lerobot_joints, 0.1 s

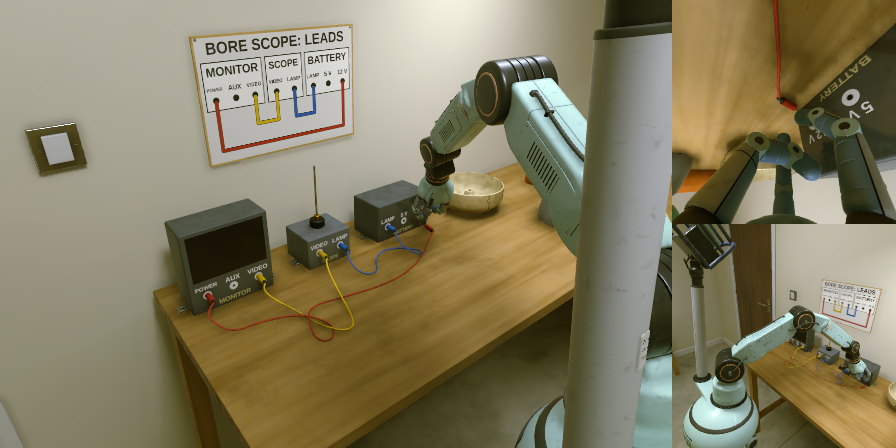R joints 24 48 73 -13 28 -14, 620 -327 63, 30 -31 -90, 95 7 30, 31, tips 0 28 100, 20 11 146, -17 9 146. Torso joints 271. Base. Camera -180 545 629, 74 -50 -45, -57 -82 -3
{"j1.pos": 23.9, "j2.pos": 48.1, "j3.pos": 73.3, "j4.pos": -13.2, "j5.pos": 27.9, "j6.pos": -13.8, "grip.pos": 22, "thumb_x.pos": 0.0, "thumb_y.pos": 27.9, "thumb_z.pos": 100.3, "index_x.pos": 19.9, "index_y.pos": 11.0, "index_z.pos": 146.1, "middle_x.pos": -17.1, "middle_y.pos": 9.1, "middle_z.pos": 146.5, "t1.pos": 271.0, "forward.pos": 0.0, "left.pos": 0.0, "turn_left.pos": 0.0}

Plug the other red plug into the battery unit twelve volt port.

{"j1.pos": 26.6, "j2.pos": 49.2, "j3.pos": 67.9, "j4.pos": 1.8, "j5.pos": 35.7, "j6.pos": -25.5, "grip.pos": 21, "thumb_x.pos": 0.0, "thumb_y.pos": 27.9, "thumb_z.pos": 102.0, "index_x.pos": 20.4, "index_y.pos": 10.9, "index_z.pos": 146.2, "middle_x.pos": -16.9, "middle_y.pos": 9.2, "middle_z.pos": 146.5, "t1.pos": 270.9, "forward.pos": 0.2, "left.pos": 0.0, "turn_left.pos": 0.0}
